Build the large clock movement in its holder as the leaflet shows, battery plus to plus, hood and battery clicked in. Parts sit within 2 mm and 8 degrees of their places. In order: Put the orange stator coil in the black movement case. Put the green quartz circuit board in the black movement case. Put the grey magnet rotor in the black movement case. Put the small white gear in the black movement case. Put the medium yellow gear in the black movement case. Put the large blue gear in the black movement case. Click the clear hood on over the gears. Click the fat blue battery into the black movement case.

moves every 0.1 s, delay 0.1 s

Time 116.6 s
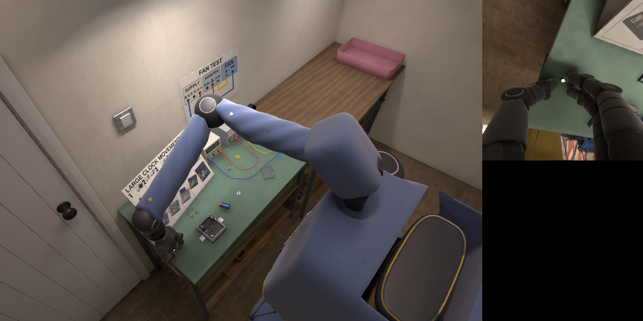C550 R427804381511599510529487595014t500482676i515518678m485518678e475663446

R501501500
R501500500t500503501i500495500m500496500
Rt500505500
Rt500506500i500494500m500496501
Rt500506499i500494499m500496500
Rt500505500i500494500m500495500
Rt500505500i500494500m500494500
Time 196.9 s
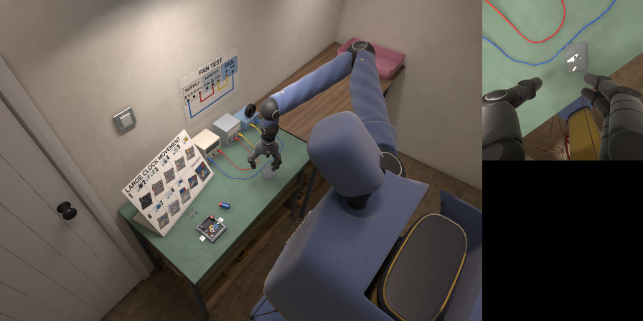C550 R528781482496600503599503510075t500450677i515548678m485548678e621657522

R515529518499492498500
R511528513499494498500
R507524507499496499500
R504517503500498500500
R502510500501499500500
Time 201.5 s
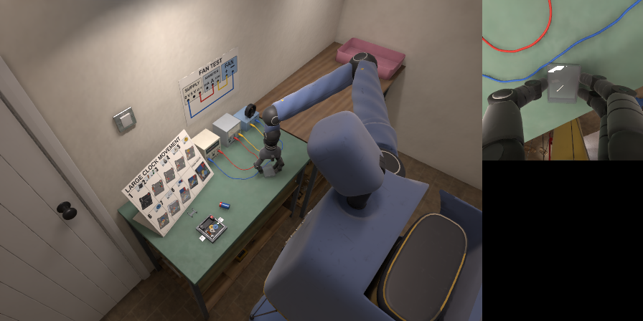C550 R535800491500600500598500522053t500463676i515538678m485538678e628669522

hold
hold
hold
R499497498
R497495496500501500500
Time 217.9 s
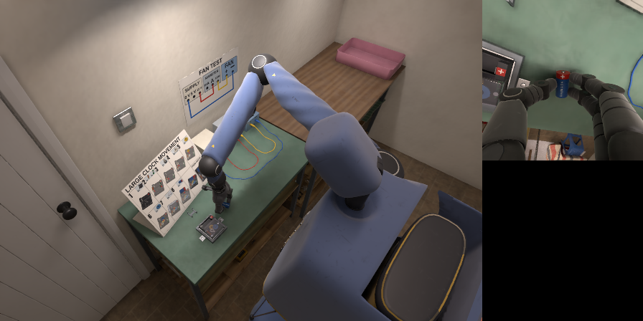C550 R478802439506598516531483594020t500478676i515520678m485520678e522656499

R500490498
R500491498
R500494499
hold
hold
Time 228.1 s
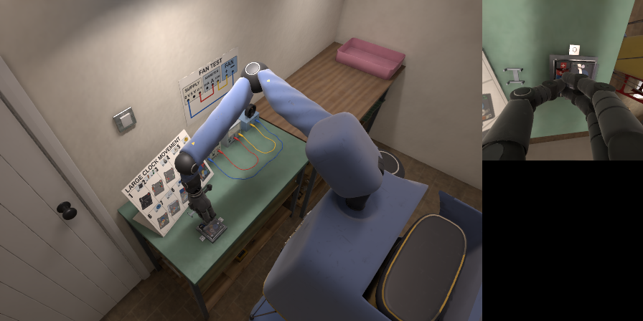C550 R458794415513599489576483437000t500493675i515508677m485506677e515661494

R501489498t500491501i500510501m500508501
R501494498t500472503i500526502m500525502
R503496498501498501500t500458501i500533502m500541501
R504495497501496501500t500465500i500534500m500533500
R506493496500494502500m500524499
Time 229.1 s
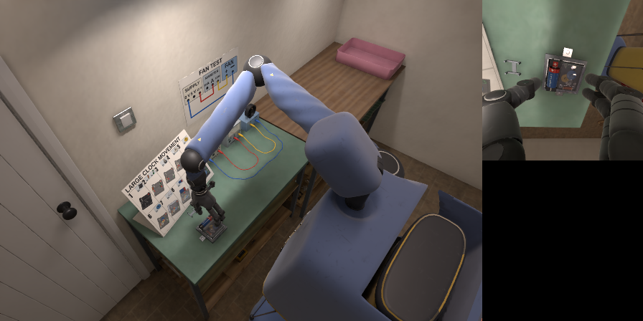C550 R465786412509599493586489450080t500448677i515550678m485550678e518654496

R513490494500493502500
R513490494500493502500e506490502
R513490494501492502500
R512490494501492501500
R513490494501492501500
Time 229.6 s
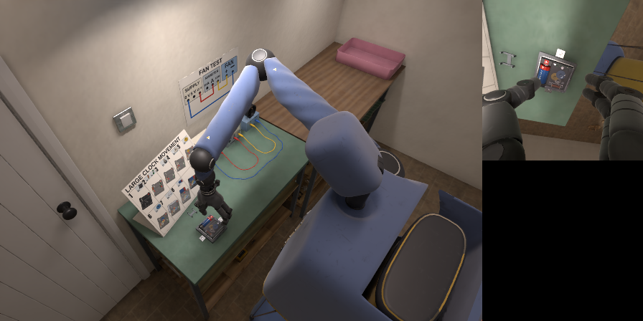C550 R471781410506600495592493461080t500448677i515550678m485550678e520649496

R513490494501492502500
R513490494501492502500
R513490494501492501500
R512490494501492501500
R512490494501492501500
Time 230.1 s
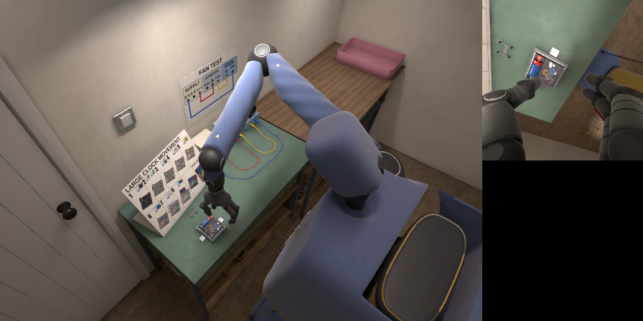C550 R478776407503600497597497477080t500448677i515550678m485550678e522643496

R511490495501493501500
R510491496501493502500
R508492496501494501500
R506493496501495501500
R504495496501496500500
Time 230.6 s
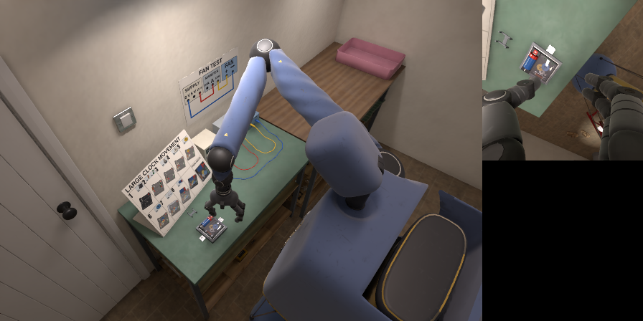C550 R484771406500600499599500490080t500448677i515550678m485550678e523639495

R502496498
R500496499500499500500
R500497499
hold
hold
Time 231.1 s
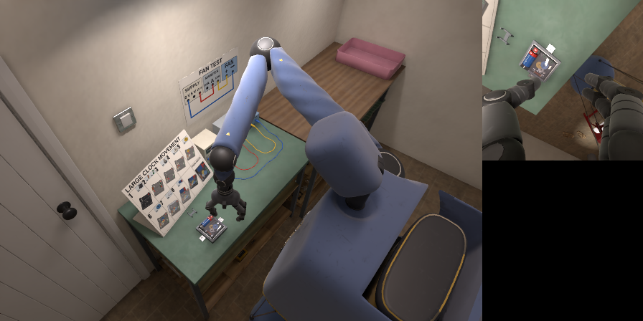C550 R485770406500600500600500493080t500448677i515550678m485550678e523638495

hold
R500499498
hold
hold
hold
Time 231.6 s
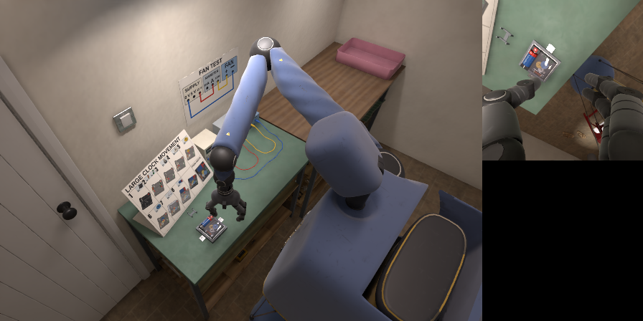C550 R484770405500600500600500493080t500448677i515550678m485550678e523638495

hold
hold
hold
hold
hold
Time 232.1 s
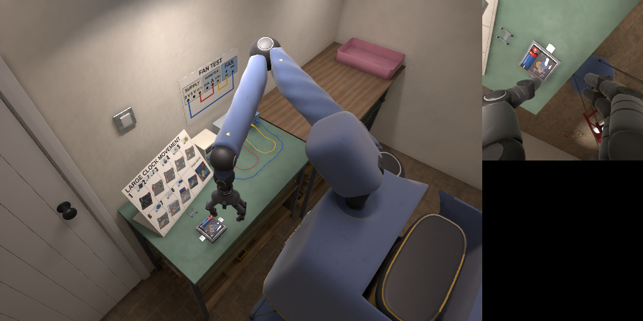C550 R485770405500600500600500493080t500448677i515550678m485550678e523638495

done
